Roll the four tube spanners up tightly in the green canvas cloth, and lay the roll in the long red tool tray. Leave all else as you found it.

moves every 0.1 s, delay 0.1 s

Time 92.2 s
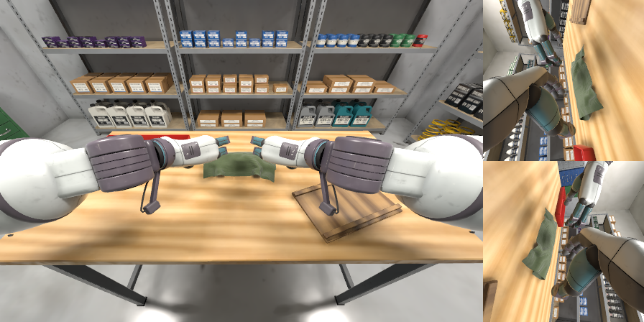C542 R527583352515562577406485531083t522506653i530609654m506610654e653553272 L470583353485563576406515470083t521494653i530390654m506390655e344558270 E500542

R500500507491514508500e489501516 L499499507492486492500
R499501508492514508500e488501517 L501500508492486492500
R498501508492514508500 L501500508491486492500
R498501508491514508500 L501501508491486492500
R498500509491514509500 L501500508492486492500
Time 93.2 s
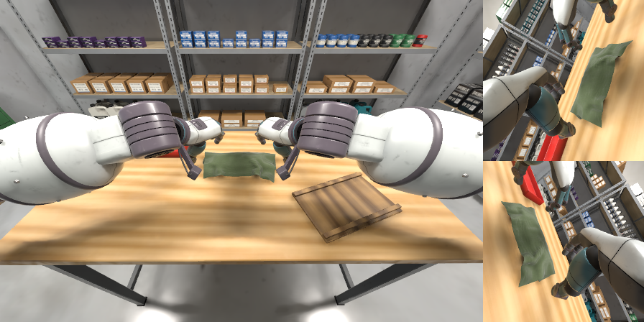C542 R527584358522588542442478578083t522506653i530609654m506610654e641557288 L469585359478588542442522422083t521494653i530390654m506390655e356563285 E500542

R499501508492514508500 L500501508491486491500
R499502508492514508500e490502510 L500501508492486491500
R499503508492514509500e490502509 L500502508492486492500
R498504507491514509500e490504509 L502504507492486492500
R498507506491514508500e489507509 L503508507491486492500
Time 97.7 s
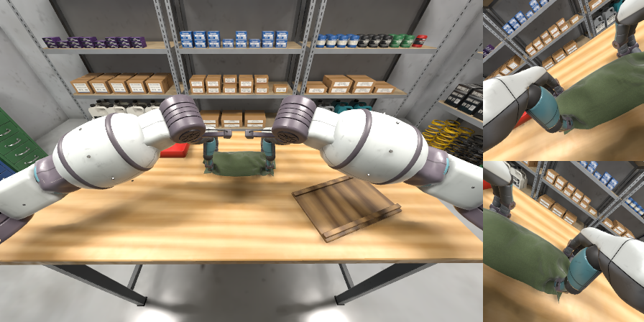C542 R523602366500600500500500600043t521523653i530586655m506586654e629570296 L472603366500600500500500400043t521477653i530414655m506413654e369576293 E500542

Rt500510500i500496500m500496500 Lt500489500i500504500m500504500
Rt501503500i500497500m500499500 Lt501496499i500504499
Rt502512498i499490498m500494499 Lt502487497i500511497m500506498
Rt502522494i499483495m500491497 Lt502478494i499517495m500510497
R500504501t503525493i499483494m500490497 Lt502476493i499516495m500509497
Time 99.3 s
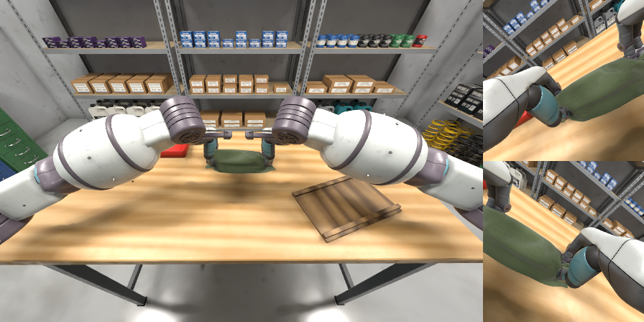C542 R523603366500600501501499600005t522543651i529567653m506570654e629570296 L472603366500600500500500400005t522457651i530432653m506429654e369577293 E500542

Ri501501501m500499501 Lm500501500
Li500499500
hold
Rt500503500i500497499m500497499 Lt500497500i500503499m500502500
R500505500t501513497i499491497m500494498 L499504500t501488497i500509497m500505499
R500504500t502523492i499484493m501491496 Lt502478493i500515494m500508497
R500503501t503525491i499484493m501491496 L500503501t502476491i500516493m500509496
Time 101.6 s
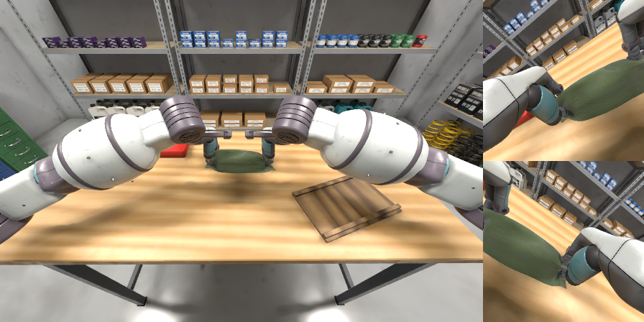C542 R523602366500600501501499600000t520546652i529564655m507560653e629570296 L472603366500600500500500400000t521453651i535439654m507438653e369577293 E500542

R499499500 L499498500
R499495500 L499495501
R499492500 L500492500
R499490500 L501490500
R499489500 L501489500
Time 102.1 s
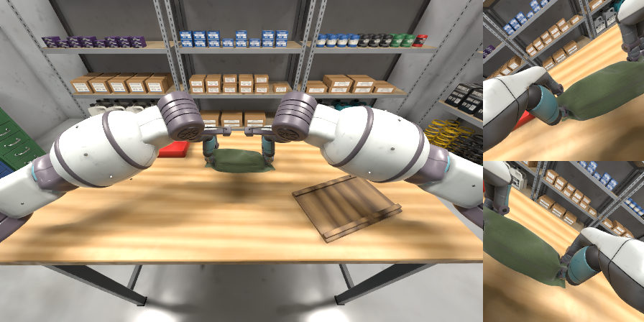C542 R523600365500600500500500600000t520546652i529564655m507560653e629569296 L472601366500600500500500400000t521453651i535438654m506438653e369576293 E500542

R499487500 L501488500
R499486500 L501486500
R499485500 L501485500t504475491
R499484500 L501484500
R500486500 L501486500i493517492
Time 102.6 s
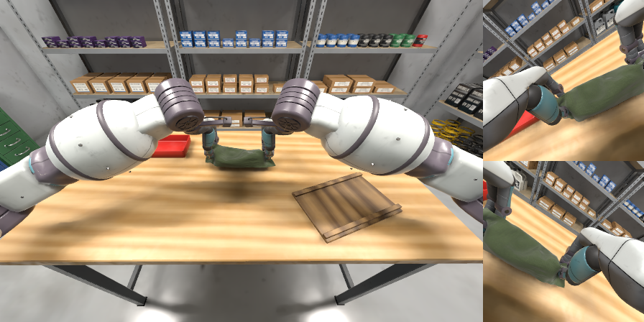C542 R522593365500600500500500600000t520546652i529564655m507560653e628567298 L472594366500600500500500400000t521452652i535438654m506438653e370573295 E500542

R500488500e500491503 L500488500t504475490m500508496
R500493500 L500493499t503475490i492517493
Lm501509496
Lt504475490
Lt504474490
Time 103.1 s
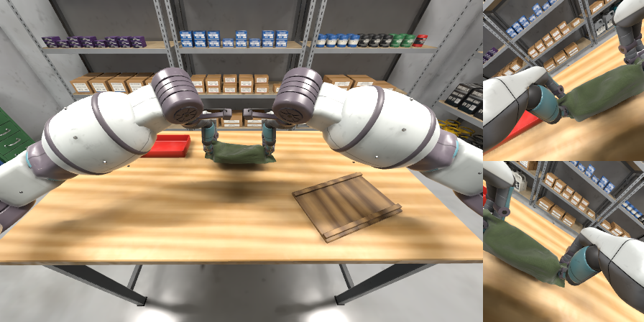C542 R522589365500600500500500600000t520546652i529564655m507560653e627564299 L473590366500600500500500400000t521452652i537440654m506438654e371572296 E500542

Lt504474489m501510495
Li491516492
Lt504474489i491517492
hold
hold
Li493519491
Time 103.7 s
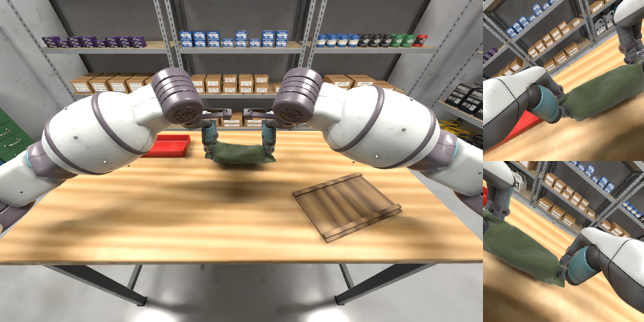C542 R522589365500600500501500600000t520546652i529564655m507560653e627564299 L473590366500600500500500400000t520451652i535438655m506438654e371572296 E500542

Li494520491
R500497500 L500497500
R500489500 L500489500e500491503
R500479499 L500479500i496522490
R500469499 L499469500i497523490
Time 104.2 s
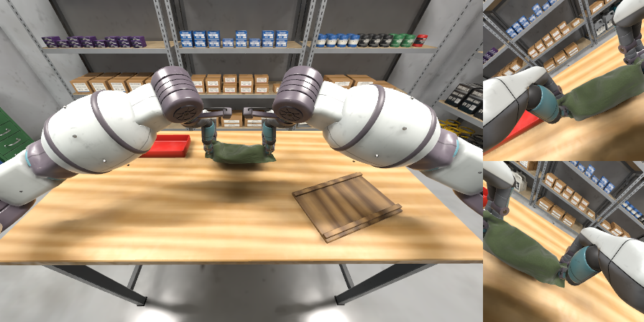C542 R522588365500600500500500600000t520546652i529564655m507560653e627563299 L473588366500600500500500400000t520452652i531436655m506438654e371570297 E500542

R498466500 L497465500
R490467503 L490466502
R481474504e481485518 L481474504
R469484507e472489522 L469485508t505473489e481489487
R461493510e465494524 L460494510e475492479
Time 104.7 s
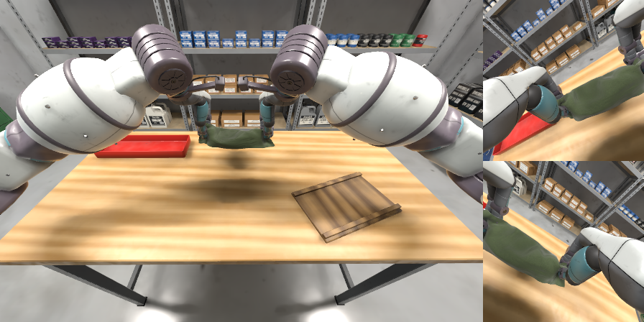C542 R519574366500600500500500600000t520546652i529564655m507560653e622557305 L470574366500600500500500400000t520452652i531436655m506438654e369563299 E500542

R455500512e460498524 L455499511e473495475
R454502512e459499523 L454501512e474497473
R455502511e459499521 L454502511e475497473
R455501511e459498519 L454501511e477497474
R454501511e458497517 L454501511e479496475
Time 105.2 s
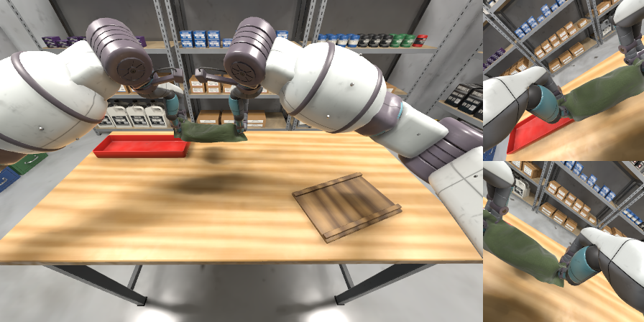C542 R496572372500600500501500600000t520546652i529564655m507560653e602555317 L446572373500600499500499400000t520452652i531436655m506438654e357560286 E500542

R454501511e458497515 L454502512e481496476
R454502511e458497513 L454502512e482496477
R454502511e458497512 L455502511e484495478
R455501512e458496510 L454501511
R455501512e458496508 L454501511
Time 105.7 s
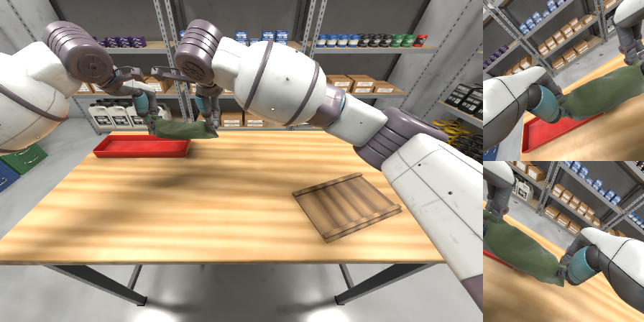C542 R474573378500600500501500600000t520546652i529564655m507560653e579553326 L424573378500600499500499400000t520452652i531436655m506438654e347558274 E500542

R455501511e456495507 L454501512
R455502511500499500500e457496505 L455501512
R456502511e458495503 L456501511
R458501511e461495501 L458501510
R463501509e465495500 L462501509
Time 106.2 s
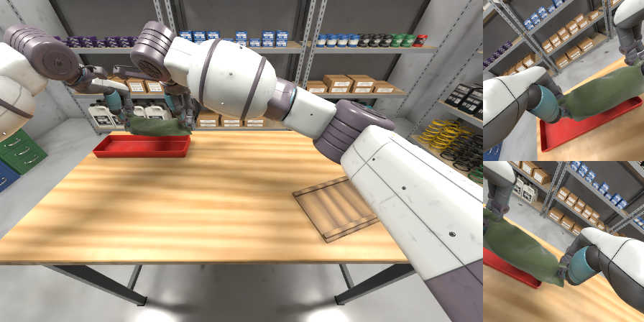C542 R448574385501600499500501600000t520546652i529564655m507560653e555550329 L398575385500600499499499400000t520452652i531436655m506438654e342556265 E500542

R468501508e469496499 L467501508
R474501507e474494499 L473500507
R479500506e481489499 L478500505
R484499505501500501500e488486500 L483500504
R488499503e492487500 L488499503501499501500
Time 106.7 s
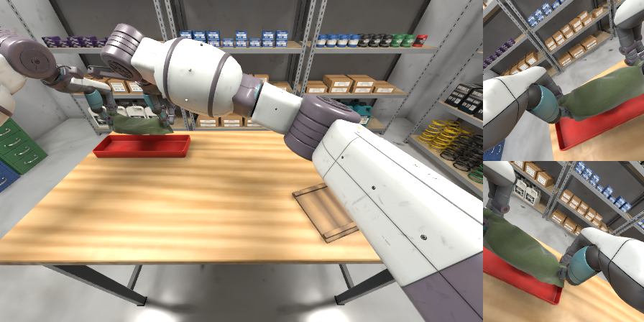C542 R433575388501600499500501600000t520546652i529564655m507560653e539547328 L383576389501600499499499400000t520452652i531436655m506438654e340555262 E500542

R495500502 L494499501
R499498501
L500499499500500500500
hold
hold
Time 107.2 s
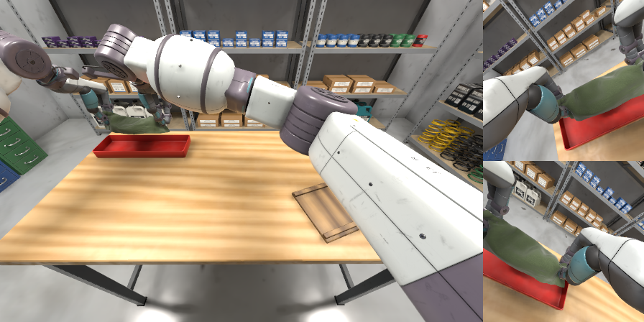C542 R428575390500600500500500600000t520546652i529564655m507560653e536543329 L378576390500600500500500400000t520452652i531436655m506438654e339555261 E500542

hold
hold
hold
hold
hold
R501508501e502495501 L502508501
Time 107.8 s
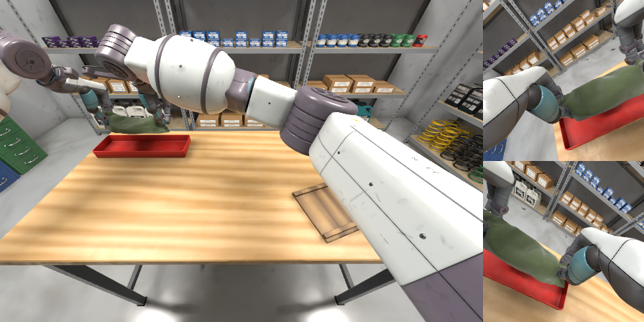C542 R428575390500600500500500600000t520546652i529564655m507560653e537543329 L378576390500600500500500400000t520452652i531436655m506438654e339555261 E500542

R501517502e506492501 L503516503
R501523503e506491501 L502522503
R501523503e505493501 L501522502
R501522501e505501500 L501523499
R501522498e503508500 L501522497
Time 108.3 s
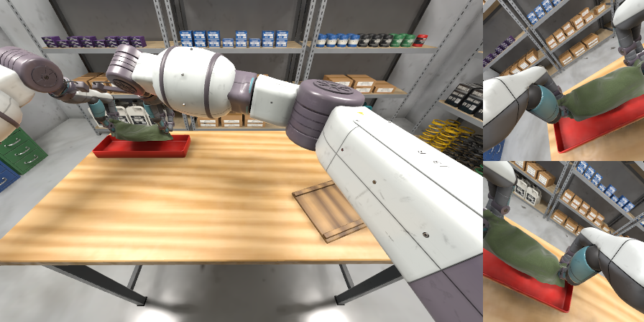C542 R429585391500600500500500600000t520546652i529564655m507560653e539540329 L379585391500600500500500400000t520452652i531436655m506438654e339557260 E500542

R500519492e503509500 L500519492
R500516486 L500516486
R500512482 L500512482
R501510482 L500510483
R501510488 L500510489
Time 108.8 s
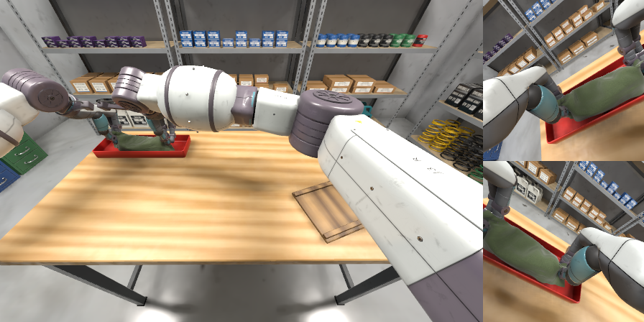C542 R429595385500600500500500600000t520546652i529564655m507560653e541545329 L379595385500600500500500400000t520452652i531436655m506438654e337558254 E500542

R500511496 L500510496
R500507500 L500508500
hold
hold
L500499499
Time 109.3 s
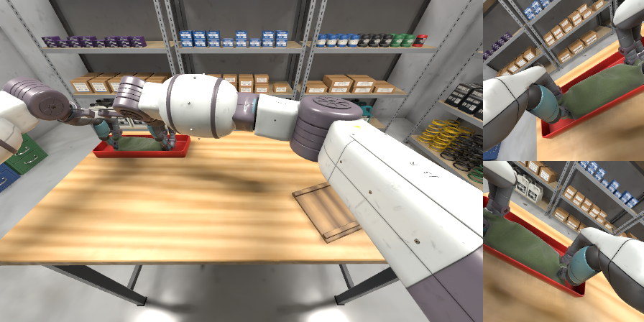C542 R429598383500600500500500600000t520546652i529564655m507560653e542547329 L379598383500600500500500400000t520452652i531436655m506438654e336558251 E500542

R500500500
hold
hold
hold
hold
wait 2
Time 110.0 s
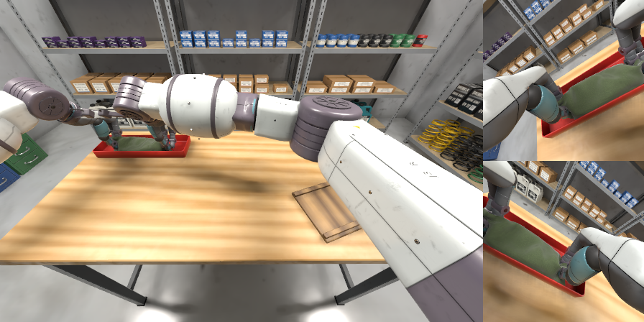C542 R429598383500600500500500600000t520546652i529564655m507560653e542547329 L379598383500600500500500400000t520452652i531436655m506438654e336558251 E500542

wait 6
R500500500m500492496 Lm500511495
Rt504521492i500485493m500497497 Lt504480492i498516493m500506497
Rt503505497i501501498m499510500 Lt503496498i499499498m500493500
Rt502491500i501514500m500517501 Lt502511501i500488500m501483501
R500500500t502486501i501513499m500515500 Lt502515501i501483499m501485500
Rt501484502i500517500m500515501 Lt501517501i500482499m500486500
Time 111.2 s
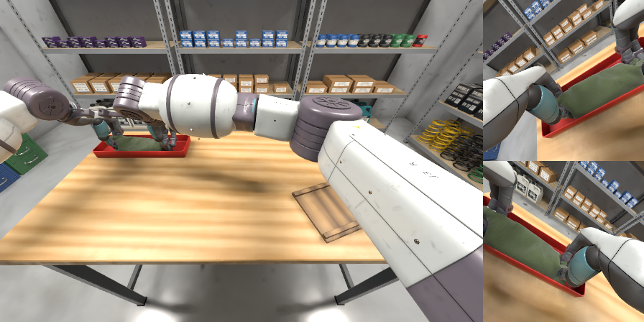C542 R429598383500600500500500600007t521544652i530571654m506572654e542548329 L379598383500600500500500400007t521456652i530430655m506427654e336558251 E500542

Rt500493501i500509500m500508501 Lt500507501i500491500m500493500
Ri500504500 Li500498500m500497500
Lt500499500
Ri500499500
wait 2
R500500500t500499501
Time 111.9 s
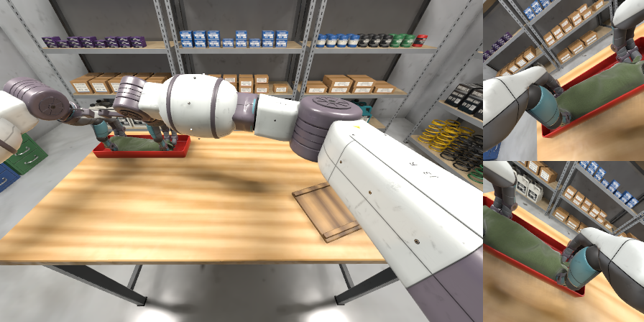C542 R429598383500600500500500600027t522535653i530582654m506582654e541548329 L379598383500600500500500400028t521466653i530418654m506418654e336558251 E500542

R504493500 L496493501
R509483501e510490501 L491483501
R514472498e514483502 L486472498
R517464493e517480502 L484465492
R518461483e518480502 L483461483
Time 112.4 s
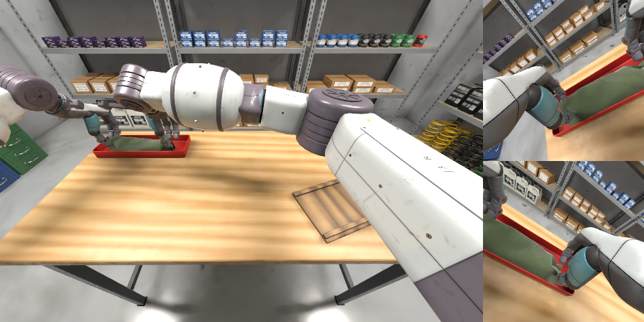C542 R433590383500600500500500600028t521534654i530582654m506582654e545544329 L375590383500600500500500400028t521466653i530418654m506418654e335556251 E500542

R517461475e519480501 L483460474
R515464471 L485464470
R513466472 L487467472
R511472476 L489473477
R509478481 L491478481
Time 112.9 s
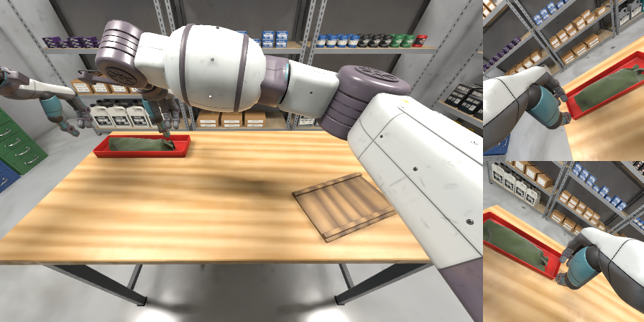C542 R441571370499600501500499600028t521534654i530582654m506582654e555535330 L367571370500600501500501400028t521466653i530418654m506418654e330547240 E500542

R506484486 L493483486
R505488489e504489499 L494488490
R503493494e503491499 L497493494
Re500497500
hold
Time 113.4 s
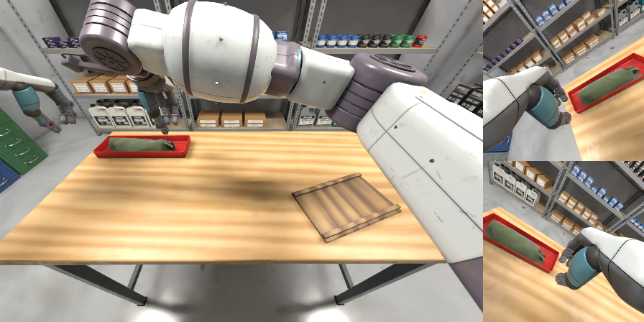C542 R444565364500600500500500600028t521534654i530582654m506582654e558530330 L364564364500600500500500400028t521466653i530418654m506418654e329543234 E500542

hold
hold
R500499499
hold
R500499499 L500500500
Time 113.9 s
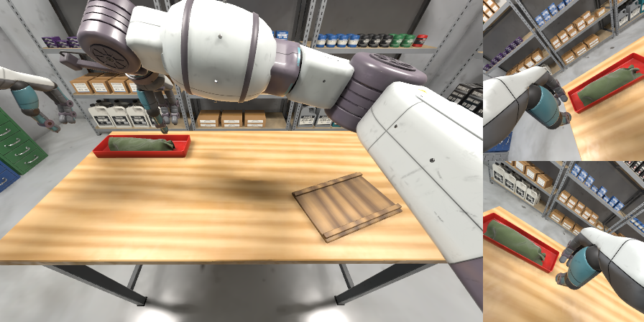C542 R444564364500600500500500600028t521534654i530582654m506582654e557530330 L364564364500600500500500400028t521466653i530418654m506418654e329543234 E500542

L500500500
hold
hold
hold
hold
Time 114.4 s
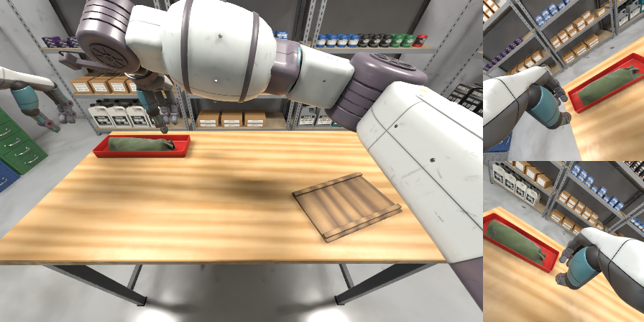C542 R444564364500600500500500600028t521534654i530582654m506582654e557530329 L364564364500600500500500400028t521466653i530418654m506418654e329543234 E500542

hold
hold
hold
hold
hold
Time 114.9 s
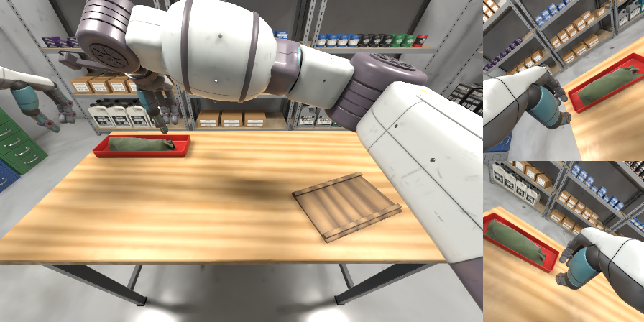C542 R444564364500600500500500600028t521534654i530582654m506582654e557530329 L364564364500600500500500400028t521466653i530418654m506418654e329543234 E500542

done
